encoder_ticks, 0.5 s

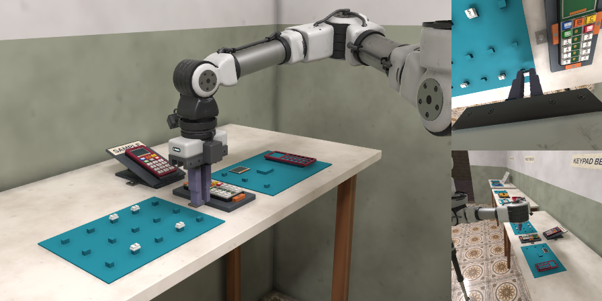R joints 41 102 -95 119 98 -80 78, 643 134 47, 0 0 -100, -1 -100 0, 12. Torso joints 598. Base. Camera 75 740 386, 61 -74 -29, -77 -64 -1
2513,3206,966,3405,3161,1139,2932,12,598,0,0,2048

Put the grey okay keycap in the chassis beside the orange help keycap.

2629,3206,970,3339,3173,1124,2750,10,598,0,0,2048
